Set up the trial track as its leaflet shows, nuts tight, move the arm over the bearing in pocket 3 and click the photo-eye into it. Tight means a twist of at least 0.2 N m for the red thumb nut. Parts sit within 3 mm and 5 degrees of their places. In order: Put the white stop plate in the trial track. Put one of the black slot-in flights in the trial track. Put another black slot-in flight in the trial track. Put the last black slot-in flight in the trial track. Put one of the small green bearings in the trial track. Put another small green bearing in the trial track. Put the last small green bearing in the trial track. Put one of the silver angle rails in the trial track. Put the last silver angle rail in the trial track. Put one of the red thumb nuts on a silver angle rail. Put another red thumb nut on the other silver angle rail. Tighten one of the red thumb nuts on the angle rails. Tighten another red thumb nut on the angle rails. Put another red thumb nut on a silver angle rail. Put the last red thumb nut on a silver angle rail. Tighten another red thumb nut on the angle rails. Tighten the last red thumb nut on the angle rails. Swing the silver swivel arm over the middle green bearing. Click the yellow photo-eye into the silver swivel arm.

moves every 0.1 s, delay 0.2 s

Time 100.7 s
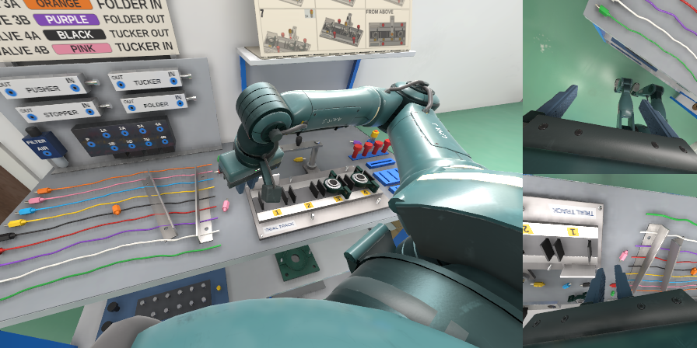C541 R491579325481594529418501443018e570537340 L395559241500600500581500558110e382530172 E465541

hold
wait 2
R500501511499504499500
R500502524498509499505
R499506538497514499500
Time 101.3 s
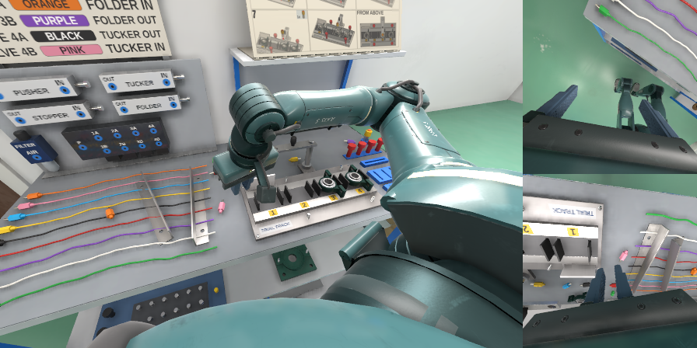C541 R490579325481594528419501442018e568537341 L395559239500600500581500559110e382530170 E465541

R499510546497517498503
R499512551496518498500
R499513551496518498500
R499512550496519499500
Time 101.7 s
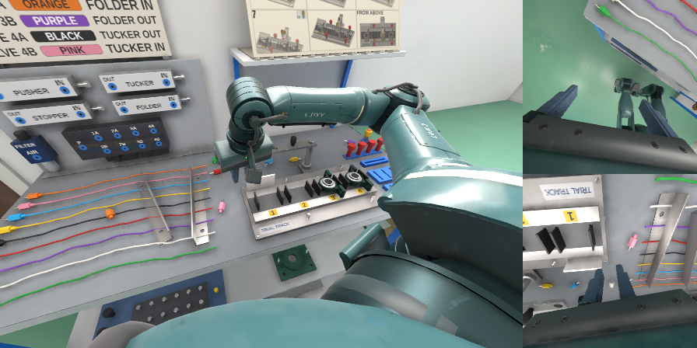C541 R489581339488595527410501457022e569538341 L395559239500600500581500559110e382530170 E465541

R498512549497519499500
R498510544497519500500
R499508537496519500505
R499506528496519500500e486498504
